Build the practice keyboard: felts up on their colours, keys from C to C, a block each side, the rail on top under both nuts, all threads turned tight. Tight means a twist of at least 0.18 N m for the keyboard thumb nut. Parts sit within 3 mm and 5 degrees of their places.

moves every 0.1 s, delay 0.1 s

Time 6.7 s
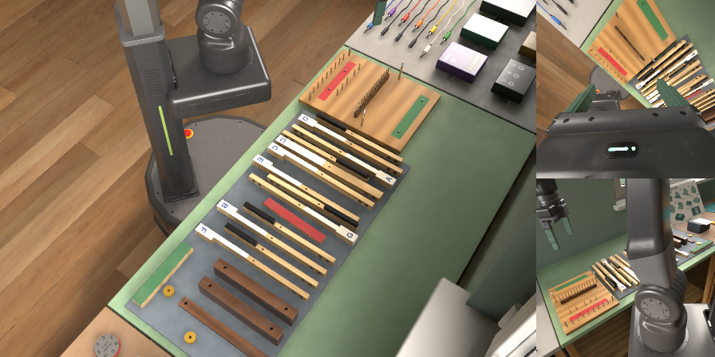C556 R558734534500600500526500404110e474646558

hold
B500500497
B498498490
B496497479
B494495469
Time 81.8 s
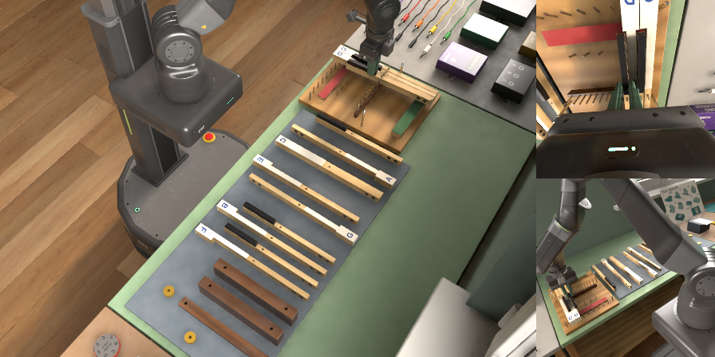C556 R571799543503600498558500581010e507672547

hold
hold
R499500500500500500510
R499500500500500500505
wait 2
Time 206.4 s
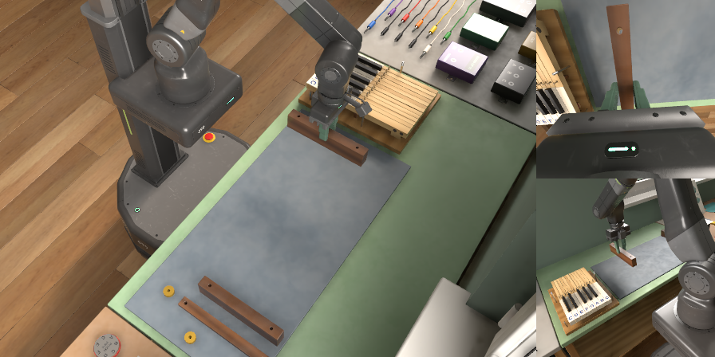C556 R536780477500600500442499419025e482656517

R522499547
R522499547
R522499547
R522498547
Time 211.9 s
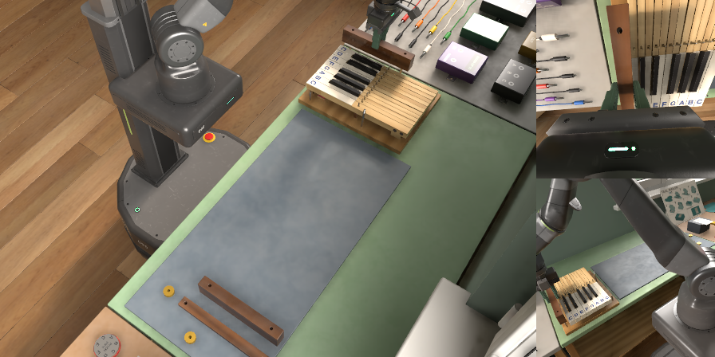C556 R576788560500600500442500419025e504670554

hold
hold
R499500500
R500501501
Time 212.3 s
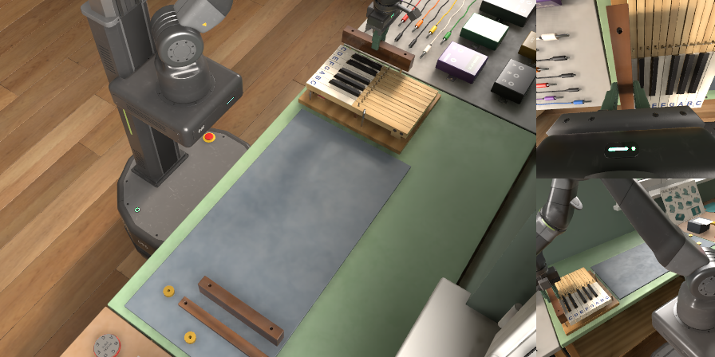C556 R576788560500600500442501418025e504670553

R500503500
R499503500
R499504500
R499504500
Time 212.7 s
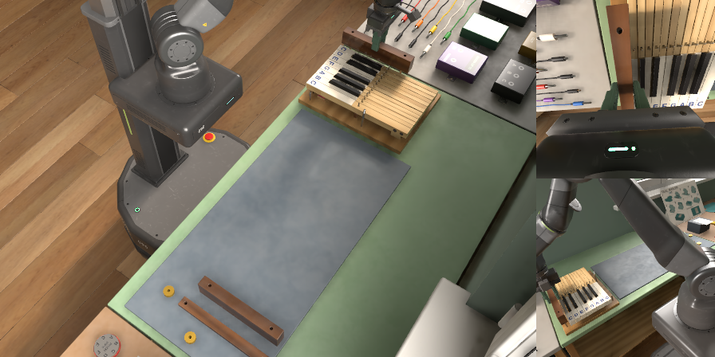C556 R576790560500600500442500419025e505671554

R499504500
R499503500
R499504500
R498504500
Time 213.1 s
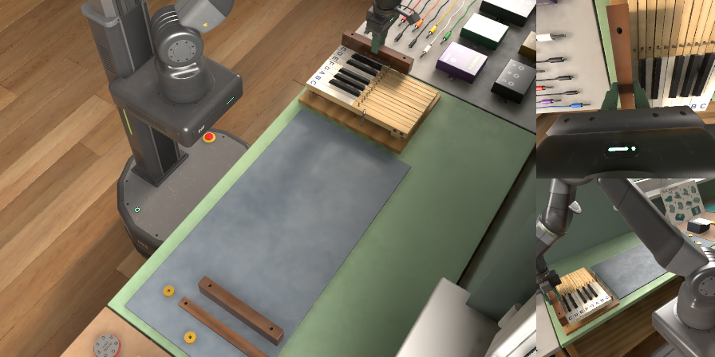C556 R576792560500600500442500419025e506672554

R498504499
R499503499
R499503500
R499504500
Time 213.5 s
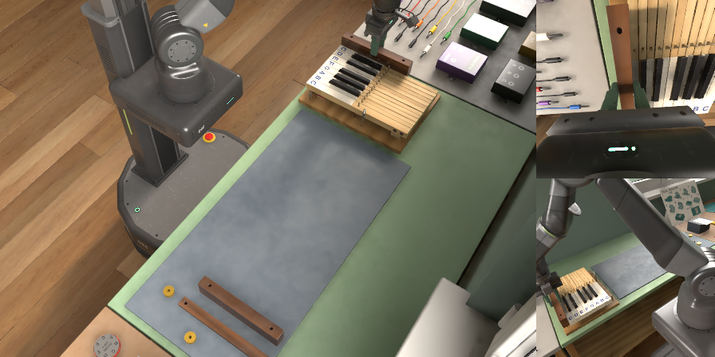C556 R576794560500600500442500419025e507673554

R499504500
R499503500
R499503500
R499504499
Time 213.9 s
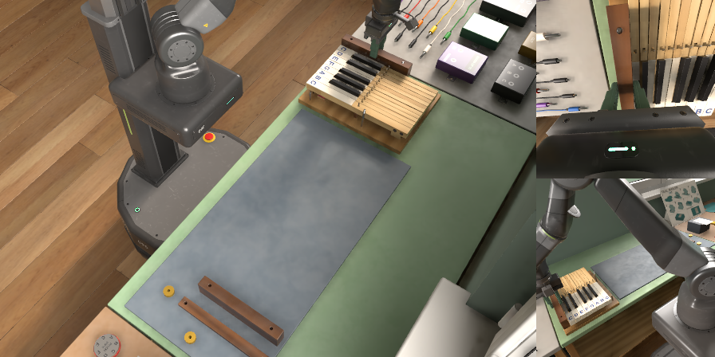C556 R576796560500600500442500419025e508674555

R499504499
R499504500
R499504500
R499503500
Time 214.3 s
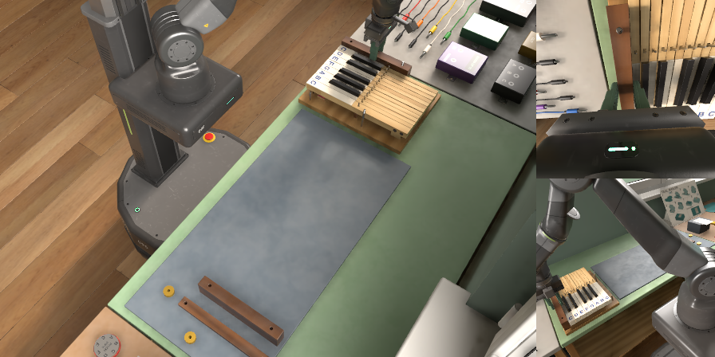C556 R576799560500600500442500419025e510675555

hold
hold
R499499500500500500510
R499499499500500500504
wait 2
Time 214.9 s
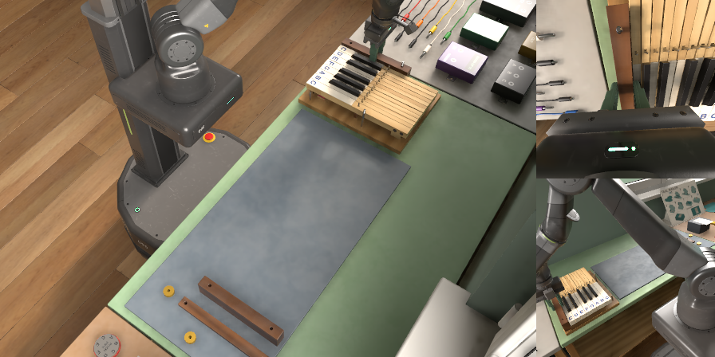C556 R576800560500600500442500419025e510676555

hold
hold
hold
hold
R498487500
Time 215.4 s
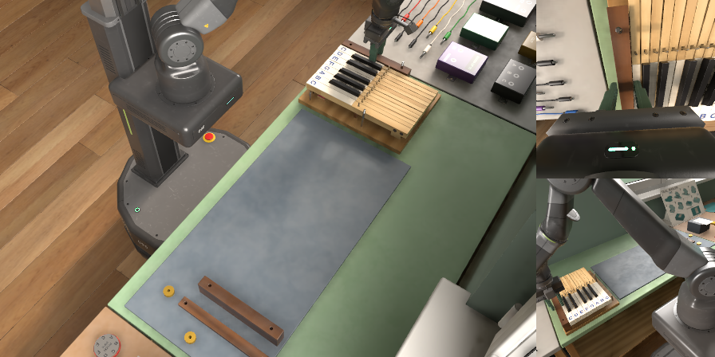C556 R576800560500600500442500419029e510676555

R497475497
R493475488
R488482476
R482490465
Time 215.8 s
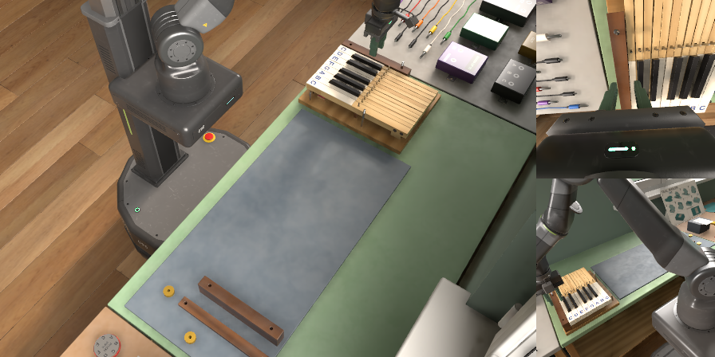C556 R574791556500600500442500419029e504670551

R478497456
R476499453
R476499452500500500504
R476499452
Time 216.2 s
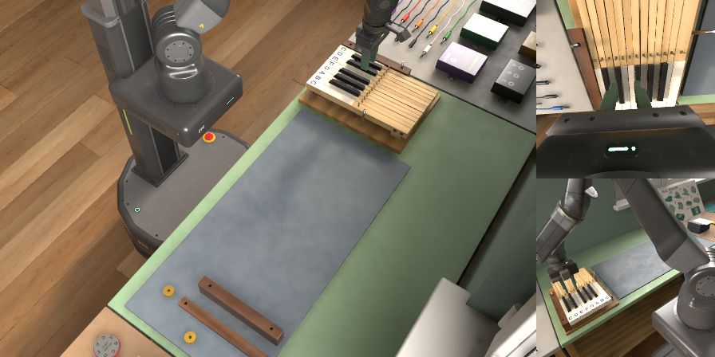C556 R564790537500600500442500419029e499664541

R476499452
R475500452499500500500
R476500452
R476499452
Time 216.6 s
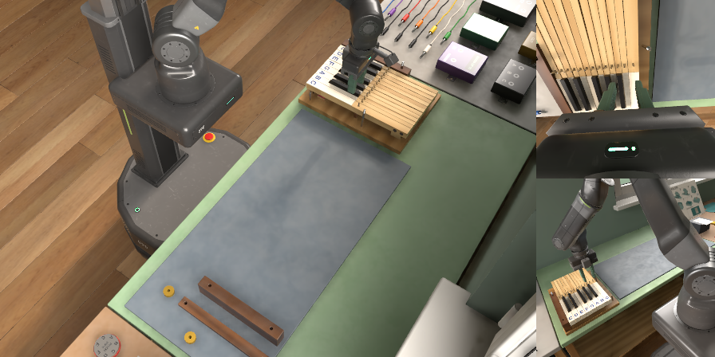C556 R554790515500600500442501419033e494661530

R476499452
R475499453
R476499453
R476499452
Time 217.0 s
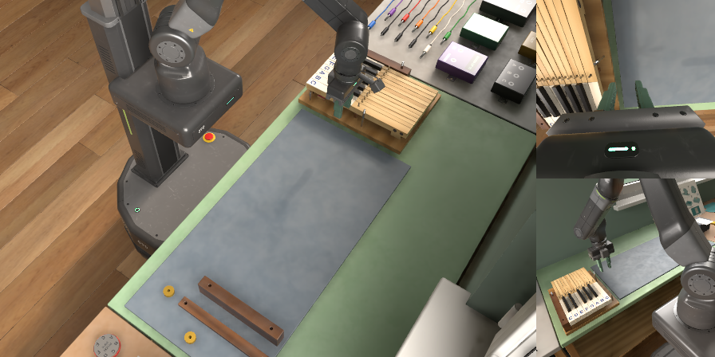C556 R543790494501600500442501419033e490659520

R476500452
R476499452
R476499452
R476499452
